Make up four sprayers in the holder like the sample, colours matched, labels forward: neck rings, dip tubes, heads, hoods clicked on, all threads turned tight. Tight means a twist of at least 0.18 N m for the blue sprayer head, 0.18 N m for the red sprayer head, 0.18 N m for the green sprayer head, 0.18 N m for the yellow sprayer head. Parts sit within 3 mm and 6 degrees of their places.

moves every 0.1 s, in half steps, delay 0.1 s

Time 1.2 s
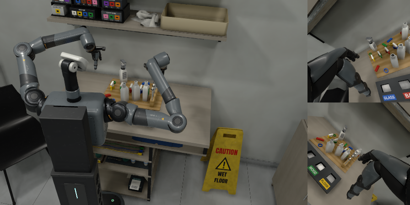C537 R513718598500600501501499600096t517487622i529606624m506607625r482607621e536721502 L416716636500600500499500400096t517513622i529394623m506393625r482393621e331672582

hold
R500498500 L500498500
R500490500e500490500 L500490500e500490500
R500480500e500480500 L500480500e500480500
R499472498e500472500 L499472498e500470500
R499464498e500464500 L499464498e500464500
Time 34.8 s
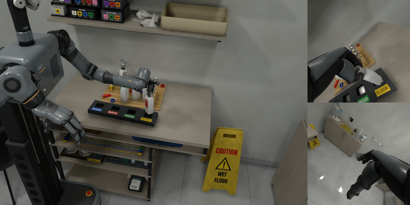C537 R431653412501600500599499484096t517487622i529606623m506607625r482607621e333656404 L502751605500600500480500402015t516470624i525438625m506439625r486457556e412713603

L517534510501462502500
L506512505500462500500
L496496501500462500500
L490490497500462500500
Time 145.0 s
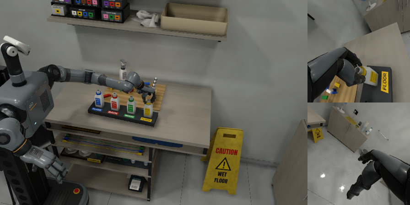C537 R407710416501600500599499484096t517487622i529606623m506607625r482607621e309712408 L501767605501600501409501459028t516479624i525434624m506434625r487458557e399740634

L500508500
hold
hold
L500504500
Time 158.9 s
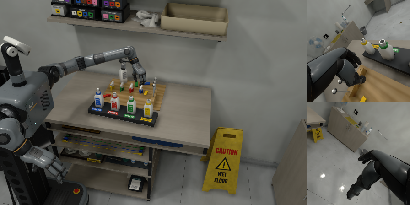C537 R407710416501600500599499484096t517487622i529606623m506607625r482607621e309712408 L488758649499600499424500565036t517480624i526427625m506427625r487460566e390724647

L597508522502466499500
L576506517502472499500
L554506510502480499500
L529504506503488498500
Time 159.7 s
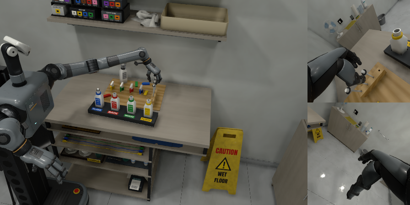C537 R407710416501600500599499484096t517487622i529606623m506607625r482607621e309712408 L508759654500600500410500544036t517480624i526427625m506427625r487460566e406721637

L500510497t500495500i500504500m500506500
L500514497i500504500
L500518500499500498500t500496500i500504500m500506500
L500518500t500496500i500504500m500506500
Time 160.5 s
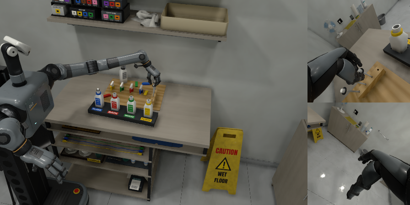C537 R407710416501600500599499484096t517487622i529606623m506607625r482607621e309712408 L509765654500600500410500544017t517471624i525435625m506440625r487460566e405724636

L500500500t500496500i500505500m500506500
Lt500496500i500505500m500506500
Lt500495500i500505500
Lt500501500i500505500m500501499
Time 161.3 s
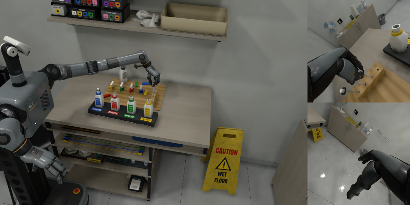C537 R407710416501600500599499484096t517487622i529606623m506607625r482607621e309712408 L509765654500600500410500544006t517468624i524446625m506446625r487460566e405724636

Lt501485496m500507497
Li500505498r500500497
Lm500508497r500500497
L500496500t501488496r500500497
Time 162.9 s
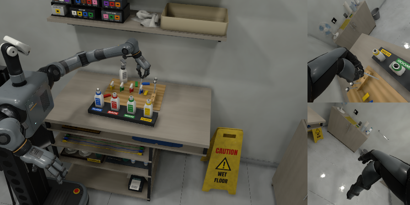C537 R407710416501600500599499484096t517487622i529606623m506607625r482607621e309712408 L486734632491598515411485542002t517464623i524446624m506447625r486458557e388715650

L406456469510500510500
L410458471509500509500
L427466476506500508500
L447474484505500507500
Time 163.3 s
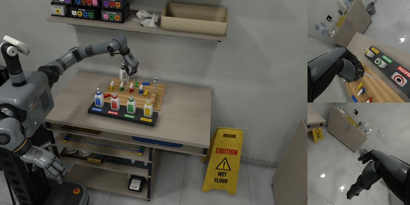C537 R407710416501600500599499484096t517487622i529606623m506607625r482607621e308712408 L466725625485596523412477541002t517465623i524446624m506447625r486457556e378710654

L473486493
hold
Lt500489496i500504498
Lt500491498i500503499m500507497
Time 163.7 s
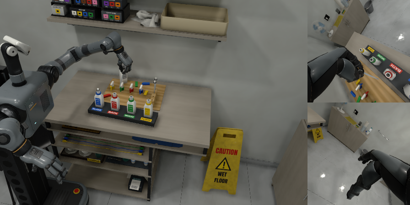C537 R407710416501600500599499484096t517487622i529606623m506607625r482607621e308712408 L459721623483595525412474540002t517465623i524446624m506447625r486457556e376711655

L496500498
L485502479
L473506458
L464510447
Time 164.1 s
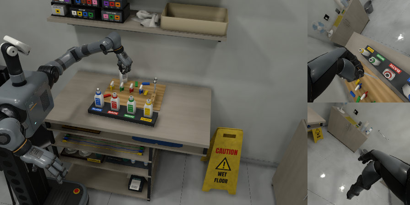C537 R407710417501600500599499484096t517487622i529606623m506607625r482607621e308712408 L457722620483595525412473540003t517465624i524445624m506447626r486457556e375712655

L464514450497500500500t500489496i500504498m500508496
L475518471t500488496i500505498
L487518495496500498500t500487495i500506498m500509495
L492518506496500498500t500489497i500505499m500508496
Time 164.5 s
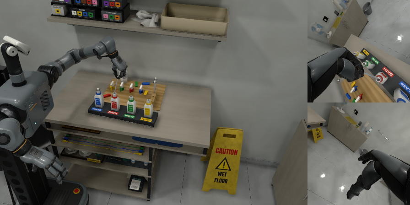C537 R407710416501600500599499484096t517487622i529606623m506607625r482607621e308712408 L451724612483595525412474540002t517465624i524445624m506447626r486457556e374715655

L493518507496500498500t499491497i500504499m500507496
L496510505
hold
Lt500490497i500503499
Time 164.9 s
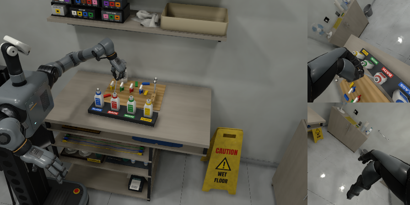C537 R407709417501600500599499484096t517487622i529606623m506607625r482607621e308712408 L450728613485596522412477541002t517465624i524446624m506447625r486457556e371720655

L500500500
L498502501499500498500
L490512510495500493500
L481524518489500488500
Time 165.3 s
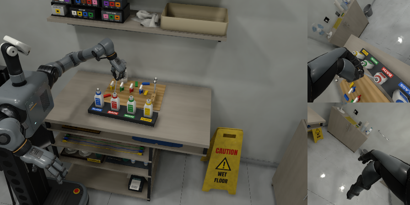C537 R407710416501600500599499484096t517487622i529606623m506607625r482607621e308712408 L449728613486597521412478541003t517465624i524446624m506447625r486457556e370723655

L473546527484500484500
L469562532483500483500
L471574531483500483500
L477582524484500484500
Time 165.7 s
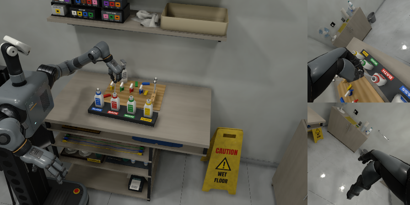C537 R407710416501600500599499484096t517487622i529606623m506607625r482607621e308712408 L445737618496599511410491543002t517465624i524446624m506447625r486457556e358738651

L485584513490500490500
L493580505495500493500
L498564501
L500546500
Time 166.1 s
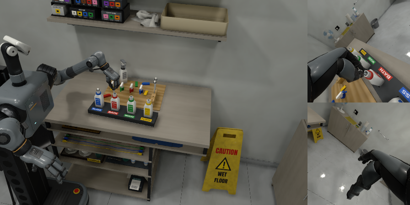C537 R407710416501600500599499484096t517487622i529606623m506607625r482607621e308712408 L442756621505600503410503543002t517465624i524446624m506447625r486457556e341752641

L500524500
hold
hold
Lt500488496i500504498
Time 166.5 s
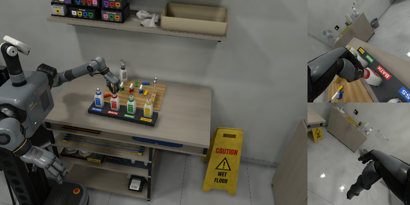C537 R407710416501600500599499484096t517487622i529606623m506607625r482607621e308712408 L442760621505600503410504543002t517465624i524446624m506447625r486457556e340753641

Lt500491497m500506497
Lt500497499i500501500m500502499
L500504500t500501500i500499500m500499500
Lt500501500i500499500
Lt500502500i500498500m500498500
Lt500503500i500497500m500497500
Lt500506500i501492500m500492500r500501502
Lt500510500i501485500m500483500r500501505
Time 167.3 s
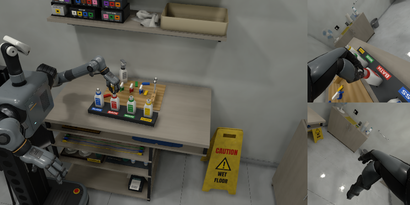C537 R407710416501600500599499484096t517487622i529606623m506607625r482607621e308712408 L442760621505600503410504543008t517468624i524443624m506444624r486457556e339753641

Lt500512500i502479500m500478499r500503506
L500500500t500508500i501487500m500479499r500502506
Li500496501m500488500r500501505
Lt500501500m500501501r500500504
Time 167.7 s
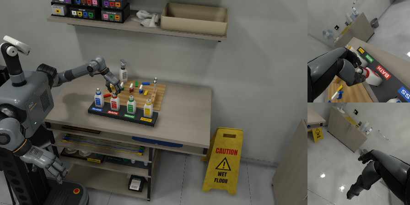C537 R407710416501600500599499484096t517487622i529606623m506607625r482607621e308712408 L442760621505600503410503543039t517479624i526425624m506424624r487460562e339753640

Lm500506501
L500498500m500507501
L501494502
L506478505
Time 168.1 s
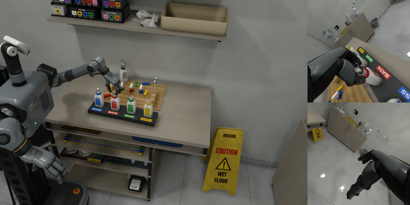C537 R407710416501600500599499484096t517487622i529606623m506607625r482607621e308712408 L442760621505600503410503543038t517480624i526426625m506426625r487460566e340753641

L518464512500498500500
L544474527498494501500
L571490545498492501500
L587502553498490501500
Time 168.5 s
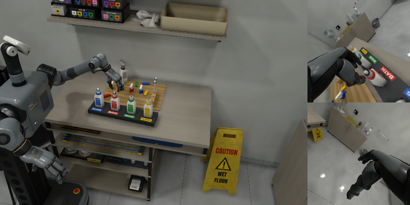C537 R407710416501600500599499484096t517487622i529606623m506607625r482607621e308712408 L446755624505600503409503541037t517480624i526426625m506427625r487460566e346751643

L588504555498488501500
L587506553500488500500
L586504554500486500500
L586504554500484500500
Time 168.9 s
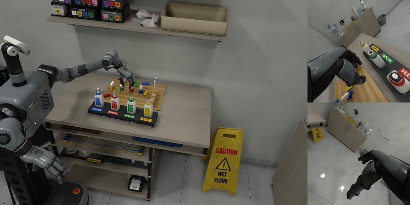C537 R407710417501600500599499484096t517487622i529606623m506607625r482607621e308712408 L465756635503600501406502534037t517480624i526426625m506427625r487460566e361746647

L587506553500482500500
L588506555500478500500
L587506556500476500500
L587506556500472500500
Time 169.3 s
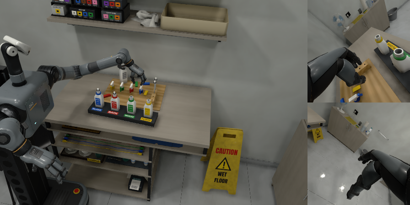C537 R407710416501600500599499484096t517487622i529606623m506607625r482607621e308712408 L486757648501600501402501519037t517480624i526426625m506427625r487460566e381738646

L586506554500468500500
L580506553500466500500
L573508551500468500500
L558508540502474499500
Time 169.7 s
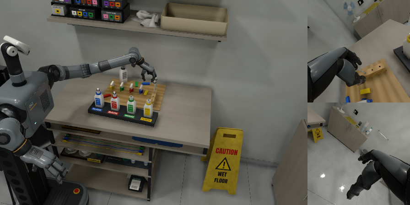C537 R407710416501600500599499484096t517487622i529606623m506607625r482607621e308712408 L503758660499600499400499496037t517480624i526426625m506427625r487460566e398731639

L540508525502482499500
L520506510502490499500
L505502504
hold
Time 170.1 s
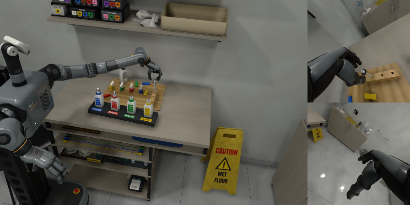C537 R407710416501600500599499484096t517487622i529606623m506607625r482607621e308712408 L511759665499600499401499485037t517480624i526426625m506427625r487460566e404729636

hold
L502504499t500498500i500504500m500503500
L503510498t500495500i499506500m500506500
L502516496500498500500i499506500
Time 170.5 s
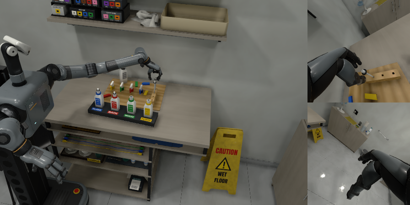C537 R407710416501600500599499484096t517487622i529606623m506607625r482607621e308712408 L511760665500600500401500485035t517479624i526428625m506428625r487460566e404729635

L500518497t500495500i499507500m500506500
L500518500t500495500i499507500m500506500
L501514502500500497500i499507500m500506500
L500510500t500496500i499507500m500506500
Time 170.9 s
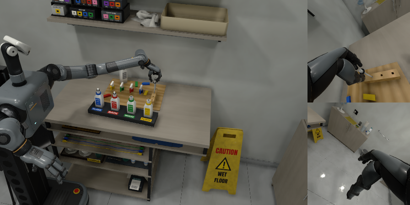C537 R407710416501600500599499484096t517487622i529606623m506607625r482607621e308712408 L511764665500600500401500484021t517473624i525437625m506436625r487460566e403731635

L500506500500500500500t500495500i499507500m500506500
Lt500495500i499507500m500506500
Lt500495500i499507499m500506500
Lt500495500m500506500
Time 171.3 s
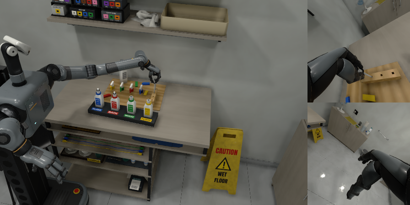C537 R407710416501600500599499484096t517487622i529606623m506607625r482607621e308712408 L511765665500600500401500484009t517469624i524444626m506443625r487460566e403731635

Lt500498499m500501499
Lt500492497i500505498m500502498r500500499
Lt501485495i499508497m500505496r500500497
Lt502482494i499510496m500507496
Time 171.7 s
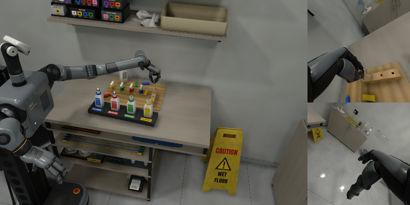C537 R407710416501600500599499484096t517487622i529606623m506607625r482607621e308712408 L511765664500600500401500484005t517467624i524447625m506445625r487460566e403731635

Lr500500497
Lm500507497r500500497
hold
Lr500500497
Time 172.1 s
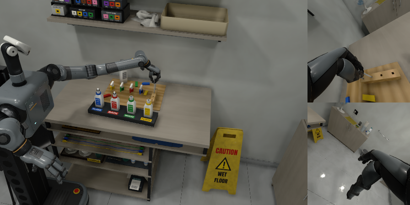C537 R407710416501600500599499484096t517487622i529606623m506607625r482607621e308712408 L511765664500600500401500484002t517465623i524448625m506446624r487460562e403731635

hold
L500496500t502485495i499508497m500508496r500499497
L500476500
L500450500t501486496m500507497r500499498
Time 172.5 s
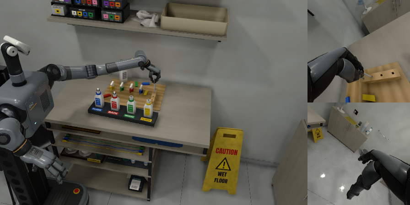C537 R407710416501600500599499484096t517487622i529606623m506607625r482607621e308712408 L511763665500600500401500484002t517465623i524448625m506446624r487459558e403730635

L499424498t501487496i499507498r500499499
L497412492m500506497r500499499
L488418469495500496500r500499499
L478434442488502494500r500499499
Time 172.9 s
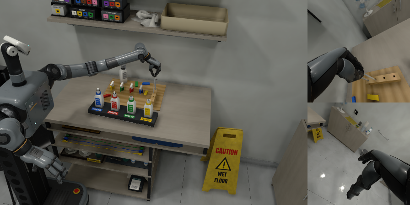C537 R407710416501600500599499484096t517487622i529606623m506607625r482607621e308712408 L510746662502600499401502484002t517465623i524448625m506446624r487458557e404726637

L469450426484502492500
L464454422483500490500t501488496
L461454422483500490500
L458450424481500491500
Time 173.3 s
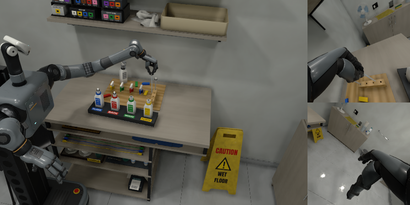C537 R407710417501600500599499484096t517487622i529606623m506607625r482607621e308712408 L503735645509599488402507483002t517466623i524449625m506446624r486457556e396732640

L460446430481500491500
L462444441483502490500e481510508
L470452455487502492500e487506507
L478464469490502497500
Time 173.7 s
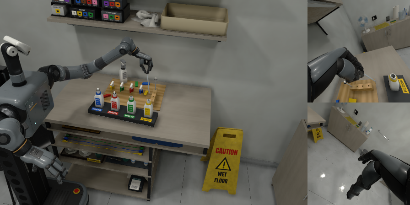C537 R407710416501600500599499484096t517487622i529606623m506607625r482607621e308712408 L496725633515596478402512483002t517466623i524449625m506446624r486457556e392735641

L490482485494500499500
hold
hold
L500500500
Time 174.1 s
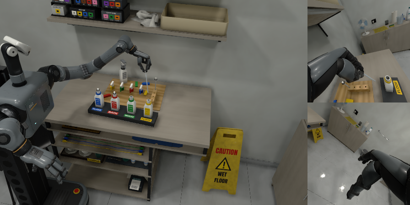C537 R407710416501600500599499484096t517487622i529606623m506607625r482607621e309712408 L494722631517595475402512482002t517466623i524449625m506446624r486457556e392735642

L496500498
L478500494
L458500486
L436500479
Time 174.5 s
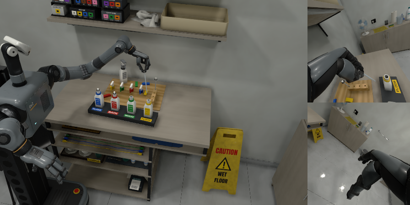C537 R407710416501600500599499484096t517487622i529606623m506607625r482607621e309712408 L491722630516595475402512482002t517466623i524449625m506446624r486457556e391736642

L424502476
L420502474
L421502473501502502500
L434504476
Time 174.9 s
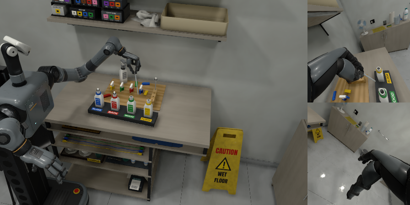C537 R407710416501600500599499484096t517487622i529606623m506607625r482607621e309712408 L475722624517595475402513482002t517466623i524449625m506446624r486457556e382742643

L451506483
L475510489502500503500
L494516492
L504518492502500503500
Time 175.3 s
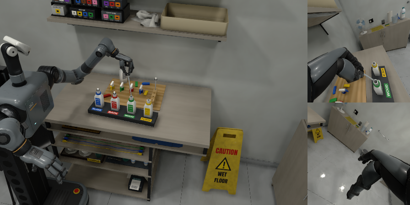C537 R407709416501600500599499484096t517487622i529606623m506607625r482607621e309712408 L466723621516596476402512483002t517466623i524449625m506446624r486457556e375747643

L505516494
L502510496
hold
hold
